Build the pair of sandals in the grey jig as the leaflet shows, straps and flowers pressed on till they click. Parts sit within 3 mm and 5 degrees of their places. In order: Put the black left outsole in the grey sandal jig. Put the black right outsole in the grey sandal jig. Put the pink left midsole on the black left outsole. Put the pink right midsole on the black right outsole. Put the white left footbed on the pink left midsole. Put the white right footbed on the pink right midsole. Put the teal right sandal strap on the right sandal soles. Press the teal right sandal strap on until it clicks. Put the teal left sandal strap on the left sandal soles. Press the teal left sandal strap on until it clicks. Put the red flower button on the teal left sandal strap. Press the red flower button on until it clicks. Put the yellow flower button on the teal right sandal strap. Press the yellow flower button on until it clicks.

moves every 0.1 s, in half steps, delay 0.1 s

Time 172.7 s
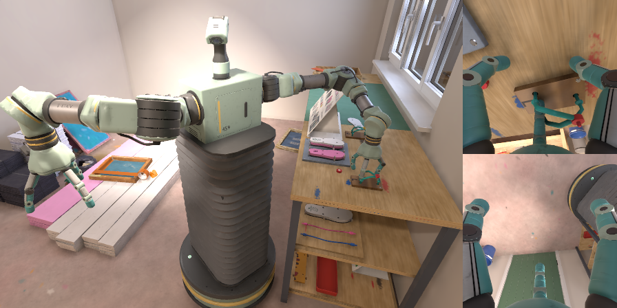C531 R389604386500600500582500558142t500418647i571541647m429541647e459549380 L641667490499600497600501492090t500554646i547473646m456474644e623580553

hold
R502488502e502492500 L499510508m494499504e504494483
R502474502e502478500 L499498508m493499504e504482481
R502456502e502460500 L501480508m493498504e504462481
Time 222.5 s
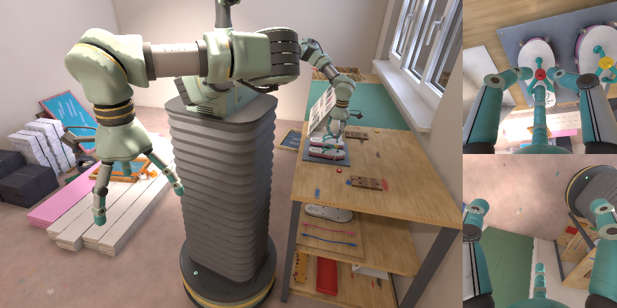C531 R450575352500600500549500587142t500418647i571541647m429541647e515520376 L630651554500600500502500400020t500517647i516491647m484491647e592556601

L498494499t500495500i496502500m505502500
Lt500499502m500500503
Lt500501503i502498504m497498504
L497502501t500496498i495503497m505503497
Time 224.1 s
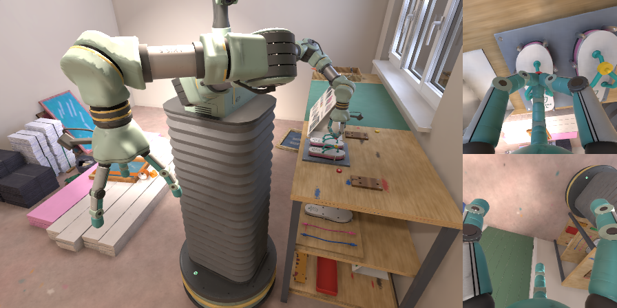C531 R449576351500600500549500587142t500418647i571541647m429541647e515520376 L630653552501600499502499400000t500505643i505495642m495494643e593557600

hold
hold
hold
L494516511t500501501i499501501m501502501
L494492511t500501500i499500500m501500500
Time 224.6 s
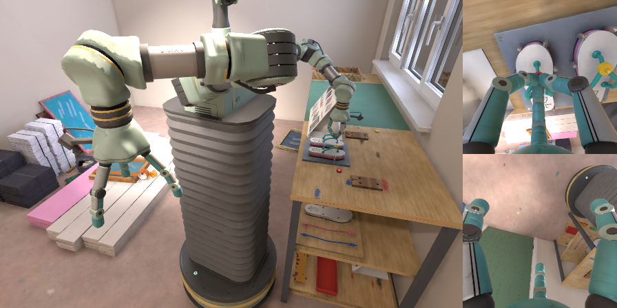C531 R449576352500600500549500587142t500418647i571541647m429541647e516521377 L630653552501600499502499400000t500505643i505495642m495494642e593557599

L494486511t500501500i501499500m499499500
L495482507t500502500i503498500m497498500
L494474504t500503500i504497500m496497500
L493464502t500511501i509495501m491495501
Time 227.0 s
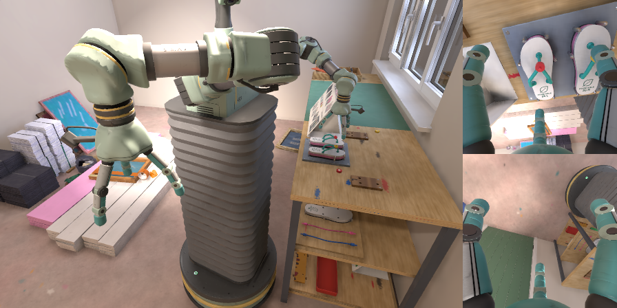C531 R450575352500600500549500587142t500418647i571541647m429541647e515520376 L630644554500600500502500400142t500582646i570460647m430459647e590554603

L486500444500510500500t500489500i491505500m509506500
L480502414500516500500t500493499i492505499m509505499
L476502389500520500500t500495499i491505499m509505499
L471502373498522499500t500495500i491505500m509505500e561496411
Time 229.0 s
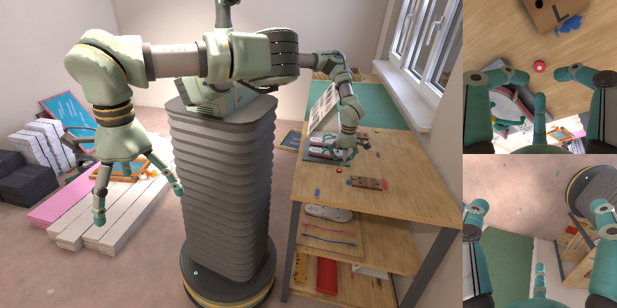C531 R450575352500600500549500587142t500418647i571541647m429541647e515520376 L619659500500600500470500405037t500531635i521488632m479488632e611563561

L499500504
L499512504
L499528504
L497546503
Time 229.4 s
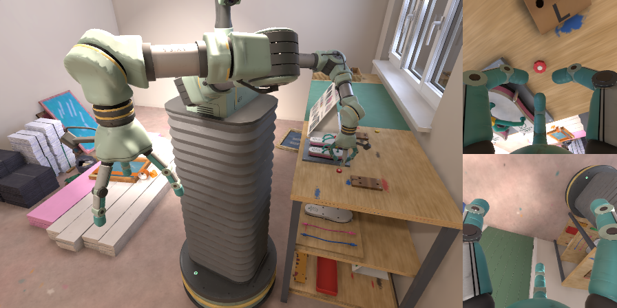C531 R450575352500600500549500587142t500418647i571541647m429541647e515520376 L619660501500600500470500405036t500527632i522487633m478487633e611563561

L497554503
L499556504
L499550502
L499542502500500500500
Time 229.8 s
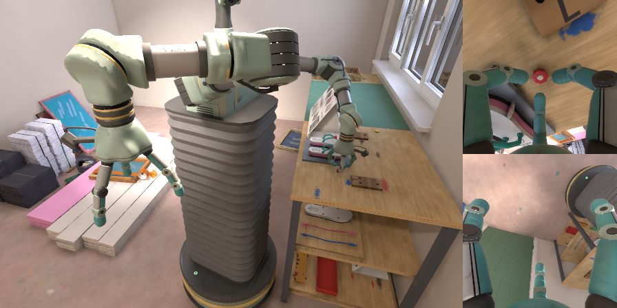C531 R450575352500600500549500587142t500418647i571541647m429541647e515520376 L619669501500600500470500405036t500527632i522487633m478487633e611569559

L497534501t500495500i496502500m504502500
hold
L497510503t500495500
Li497502501m503502501
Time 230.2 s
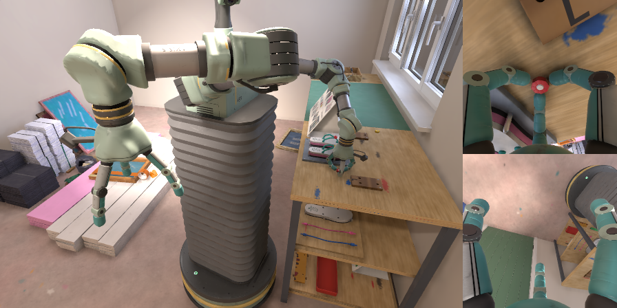C531 R450575352500600500549500587142t500418647i571541647m429541647e515520376 L619673501500600500470500405028t500522632i519489632m481489632e610573557

Lt500498501i497502501m503502501
Lt500498501i497502501m503502501
Lt500497501i497502501m503502501
Lt500497501i497502501m503502501
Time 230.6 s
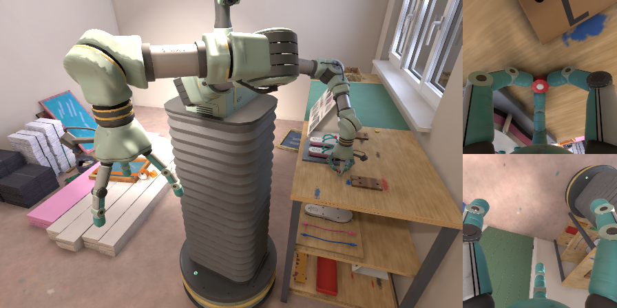C531 R450575352500600500549500587142t500418647i571541647m429541647e515520376 L619673501500600500470500405022t500519632i516490632m484491631e610573557

Lt500501500i500500501m500500501
Lt500500499i498502498m502502498
Lt500498498i495503497m505503497
Lt500496498i494503497m506503497
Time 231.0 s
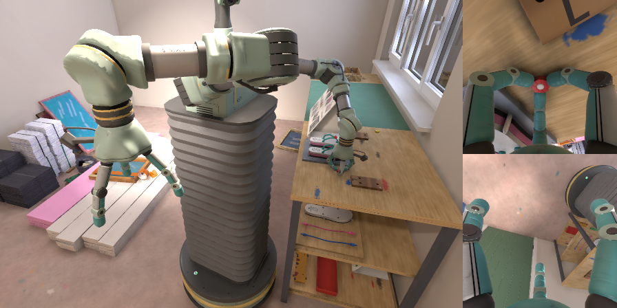C531 R450575352500600500549500587142t500418647i571541647m429541647e515520376 L619674501500600500470500405020t500519631i515491631m485491631e610573557

Lt500496499
L496500505
L496490505
L498472506
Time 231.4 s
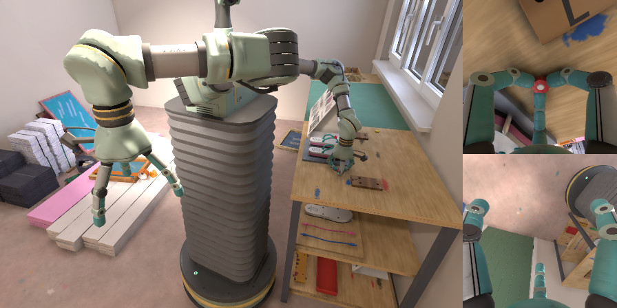C531 R450575352500600500549500587142t500418647i571541647m429541647e515520376 L619674501500600500470500405019t500518631i515492631m486492630e610573557

L499452504
L499424502
L497400501
L501382515500498500500e503424529
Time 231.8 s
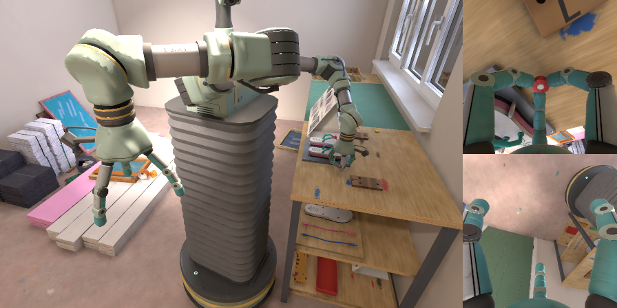C531 R450575352500600500549500587142t500418647i571541647m429541647e515520376 L619666501500600500470500405019t500519631i515492631m486492631e611569559

L506380538500494500500
L515400571502486501500
L521436603501480503500
L525468626501476503500
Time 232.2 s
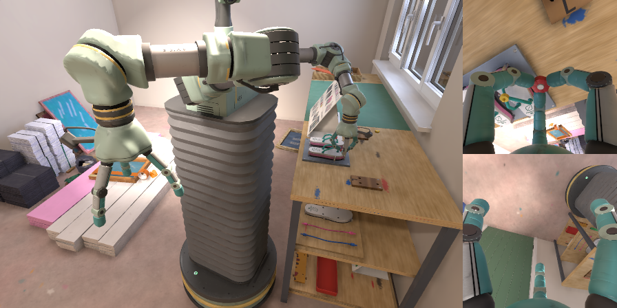C531 R450575352500600500549500587142t500418647i571541647m429541647e515520376 L620648508500600500474500403019t500519631i514492631m486492631e610556567

L528488637500474500500
L529494640500472500500
L527498639500472500500
L526498635500472500500
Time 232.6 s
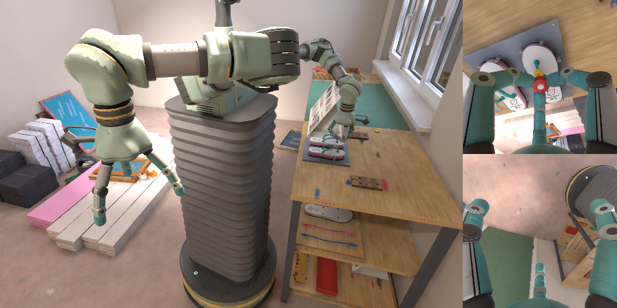C531 R450575352500600500549500587142t500418647i571541647m429541647e515520376 L625645530500600500489500401019t500519631i514492631m486492631e602554586

L527502628500474500500
L521508607500478500500
L516518576
L507520541501492498500
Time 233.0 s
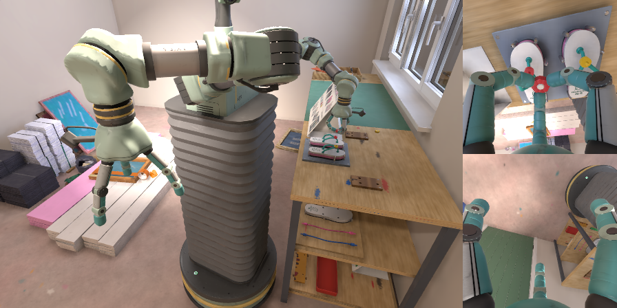C531 R450575352500600500549500587142t500418647i571541647m429541647e515520376 L629646550499600499504499400019t500519631i514492631m486492631e593554600

L502514518
L501506504503498499500
Lm504504497
hold
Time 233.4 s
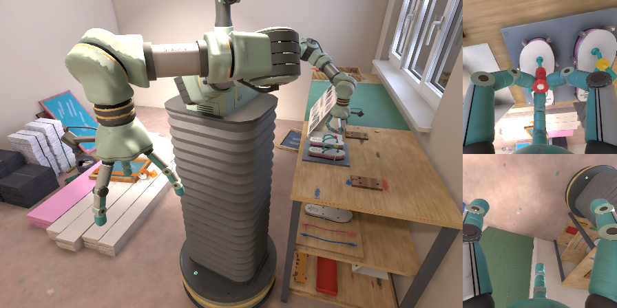C531 R450575352500600500549500587142t500418647i571541647m429541647e515520376 L630649554500600500506500400019t500519631i514492631m486492631e591556602

hold
L495508502498498499500
L493518502498494499500
L491524501
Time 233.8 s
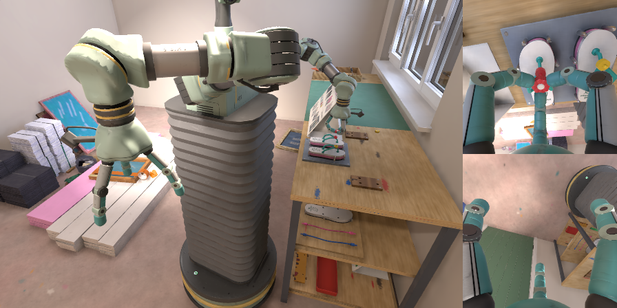C531 R450575352500600500549500587142t500418647i571541647m429541647e515520376 L630650554500600500506500400019t500519631i514492631m485492631e592556602

L494520500
L496516501500498500500
L497512501
L497510501
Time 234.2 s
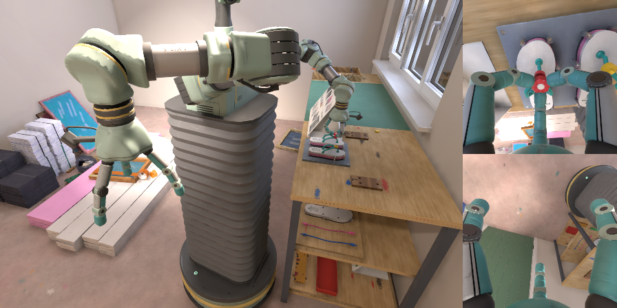C531 R450575352500600500549500587142t500418647i571541647m429541647e515520376 L629654554500600500509500400019t500519631i514492631m485492631e592557601

L497508501
hold
L497502501
hold
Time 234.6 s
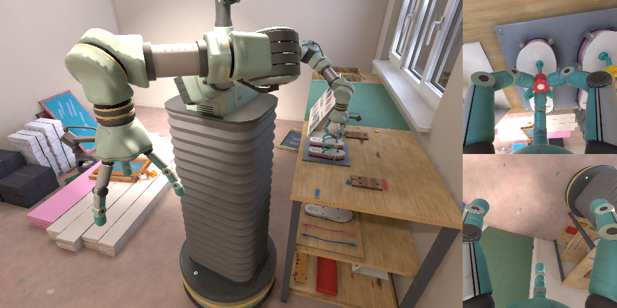C531 R450575352500600500549500587142t500418647i571541647m429541647e515520376 L629655554500600500509500400019t500519631i514492631m485492631e592558601

Lt500496498i496504498m505502498
hold
hold
Lt500498499i497501499m502502499
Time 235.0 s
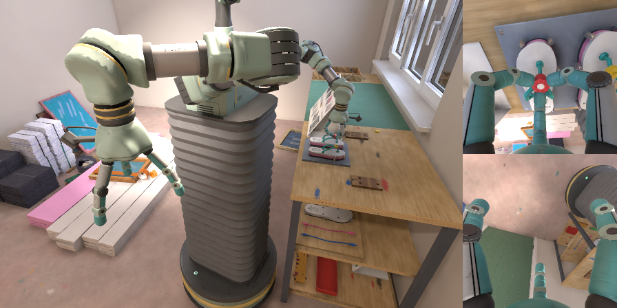C531 R450575352500600500549500587142t500418647i571541647m429541647e515520376 L629655554500600500509500400019t500519631i515492632m486492631e592558601

Lt500501500i499500500m500501500
Lt500502500i501499500m498500500
Lt500503500i502498499m497499499
hold
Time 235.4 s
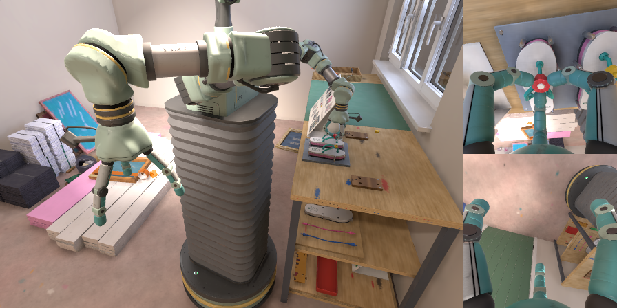C531 R450575352500600500549500587142t500418647i571541647m429541647e515520376 L629655554500600500509500400022t500521632i516491632m484492632e592558601

hold
Li502499501m498498501
Li502499501
Lt500500501i502499501
Lm499499501
L498494499t500500501
L500488500
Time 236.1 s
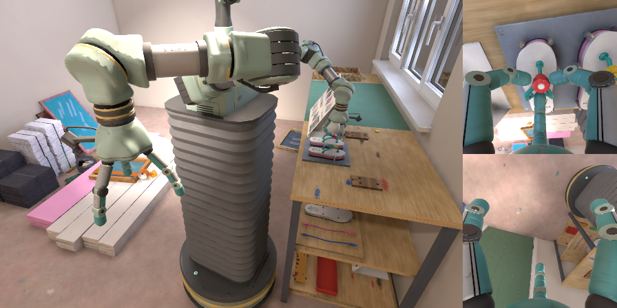C531 R450575352500600500549500587142t500418647i571541647m429541647e515520376 L629655554500600500509500400028t500522632i519489632m481489632e592558601

L500482500
L500480500
L500482500t500491500i494504501m507504501
L500486500t500497499i498502499m503502499
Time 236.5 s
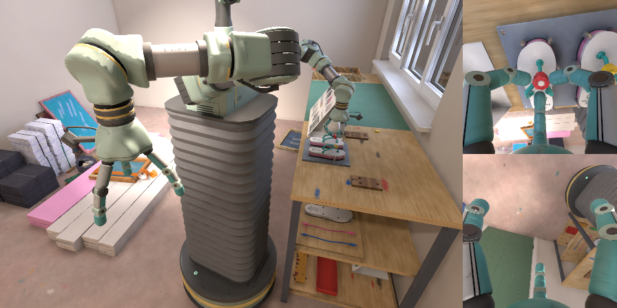C531 R450575352500600500549500587142t500418647i571541647m429541647e515520376 L630653554500600500509500400028t500522633i519489632m481489632e592557601

Lt500492495i490506493m510506493
Lt500496500i496502500m505503500
Lt500498501i498501502m502501502
Lt500499502i499500503m501500503
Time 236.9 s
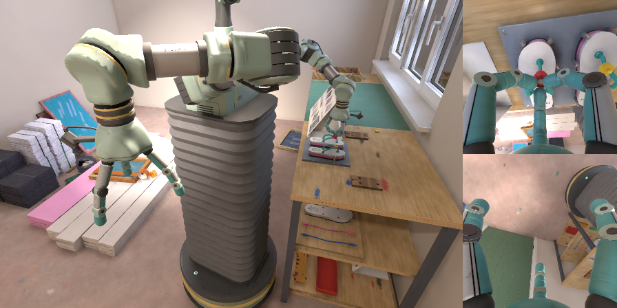C531 R450575352500600500549500587142t500418647i571541647m429541647e515520376 L630652554500600500509500400010t500514631i511494630m489494631e592557601

L496502501t500499501
L496510501t500493495i490506493m510506492
L497516501t500497500i498501500m502501500
L498520499t500496497i494503496m506504496
L500520500t500491495i488507491m513507491
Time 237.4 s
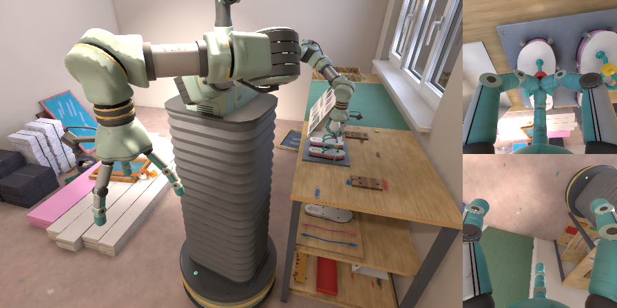C531 R450575352500600500549500587142t500418647i571541647m429541647e515520376 L629653554500600500509500400001t500509630i508496630m493497629e592557601

L499526502t500490494i486508489m514508489
L499528504t500491495i487508490m512507491
Lt500492496i488507491
Lt500493496i489507492m511506492
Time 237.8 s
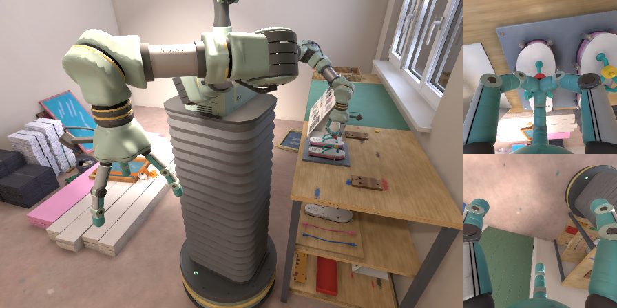C531 R450575352500600500549500587142t500418647i571541647m429541647e515520376 L630654553501600500509499400000t500507628i506496628m494497628e593558600

Lt500502503i501500502m499499502
Lt500498500i495503498m505503498
Lt500494498i490506494m510506494
L496522505t500492496i488508492m512507492
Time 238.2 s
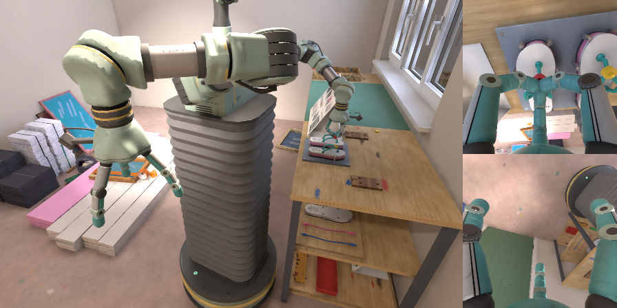C531 R450576352500600500549500587142t500418647i571541647m429541647e515520376 L630654553501600499509499400000t500507628i507495628m494496627e593558600

L496506505t500498499i494504496m506504496
L496492505t500510504i506498502m494497502
L497486503t500518505i515492505m485491505
L499482502t500519505i516491505m484491505
L507478498t500516503e506488494
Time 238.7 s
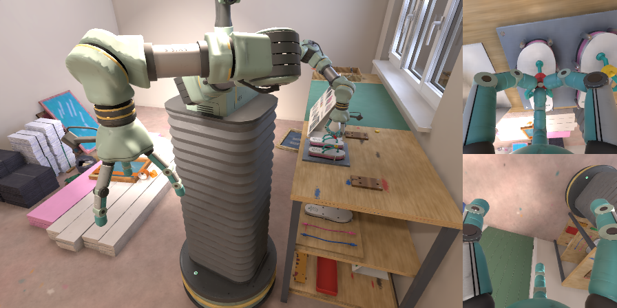C531 R451575352500600500549500587142t500418647i571541647m429541647e515520376 L630653553500600500509500400019t500518631i515491631m486492630e592558601

L517474495501496498500t500506501e514486486
L527468490501482498500t500501500
L536466489500462500500t500498500m499499500
L557472484500442500500
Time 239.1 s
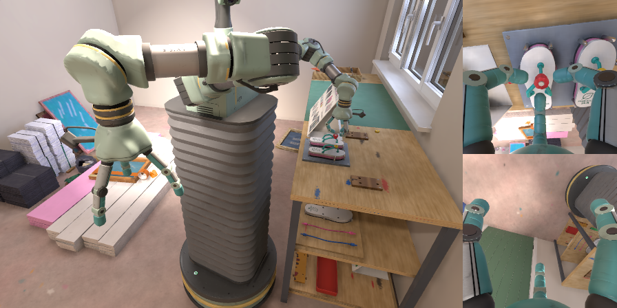C531 R450575352500600500549500587142t500418647i571541647m429541647e515520376 L633650553500600500514500401037t500528633i522487633m478487632e593556600

L578482477500426500500
L595492472500416500500
L600496470500414500500
L595496470500418500500
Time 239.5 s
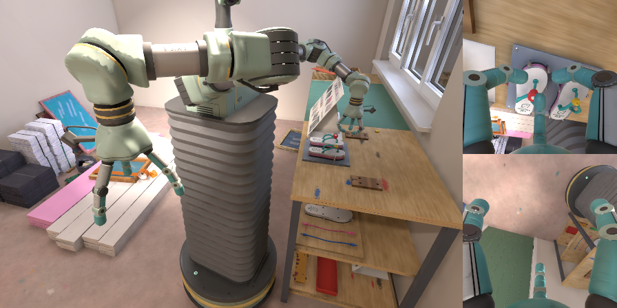C531 R450575352500600500549500587142t500418647i571541647m429541647e515520376 L646647549500600500553500415037t500527633i523487633m477487632e598556593

L588496474500424500500
L569496480499440497500
L550496486499456497500
L526496492501476498500
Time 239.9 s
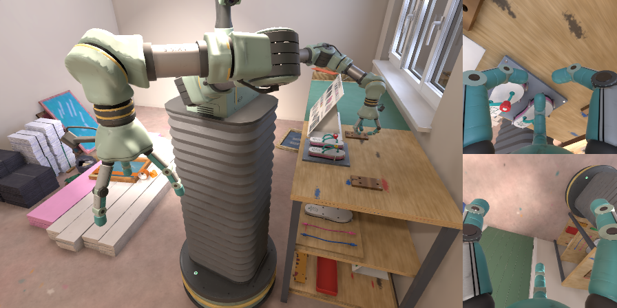C531 R450575352500600500549500587142t500418647i571541647m429541647e515520376 L660647545500600500583500444037t500527633i523487633m477487632e605558580

L510496495501488498500
hold
L497498501
hold
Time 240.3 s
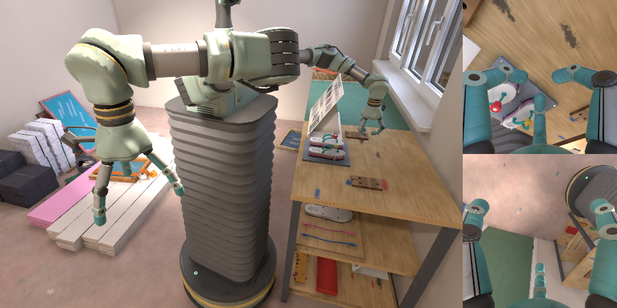C531 R450575352500600500549500587142t500418647i571541647m429541647e515520376 L663647544500600500587500451037t500527633i523487633m477487632e606559577

hold
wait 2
B499502498
B495506495
B491512490
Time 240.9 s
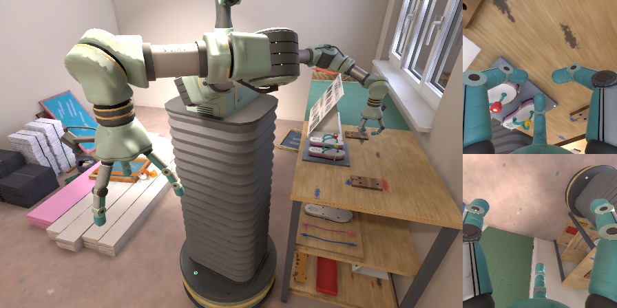C531 R450575352500600500549500587142t500418647i571541647m429541647e515520376 L663647544500600500587500450037t500527633i523487633m477487632e606559577

B487518485
B483524481
B479529478
B476534474
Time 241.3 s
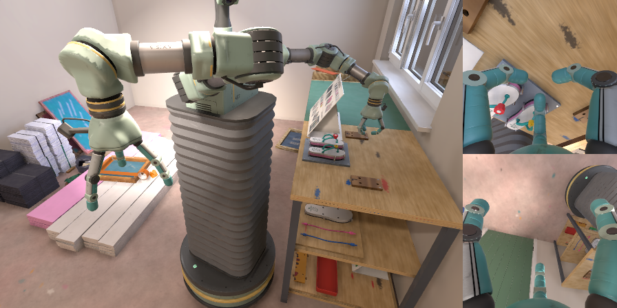C531 R442576364500600500553500585142t500418647i571541647m429541647e509520384 L663647545501600500584500447037t500527633i523487633m477487632e608559581

B474538470
B471542466
B469546463
B466550460
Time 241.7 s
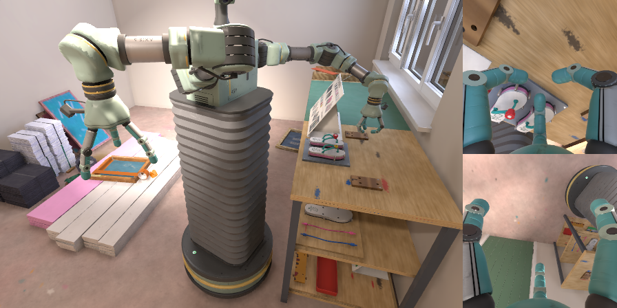C531 R429575388500600500561500580142t500418647i571541647m429541647e497520401 L665647549501600500579500439037t500527633i523487633m477487632e613559589

B464553458
B461556455
B460559453
B459561452
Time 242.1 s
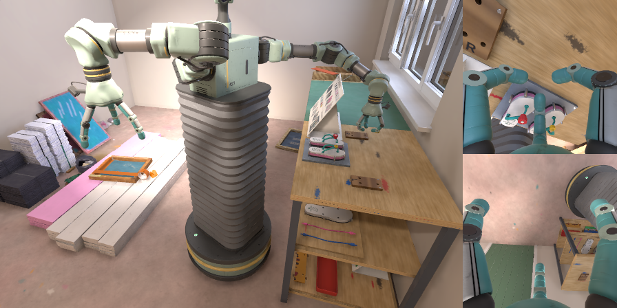C531 R413575423500600500570500572142t500418647i571541647m429541647e484520426 L668647554501600500571500430037t500527633i523487633m477487632e621559599

B458563451
B457564450
B457564449
B457564449
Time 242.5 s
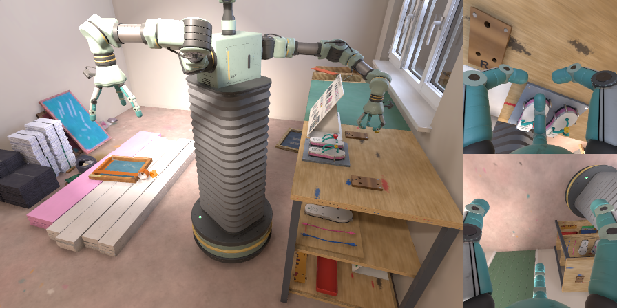C531 R402575465500600500579500561142t500418647i571541647m429541647e472520458 L672647558501600500561500420037t500527633i523487633m477487632e632559610

B457564449
B457564450
B458562451
B459560453
